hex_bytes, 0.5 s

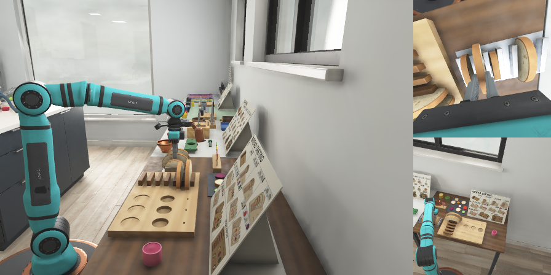R -146 444 1258, 0 100 0, 1 0 100, 15. Base. Camera 520, 0 27 96, 100 -1 0

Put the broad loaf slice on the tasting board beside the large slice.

8127DB54B8038048CDE87800800800
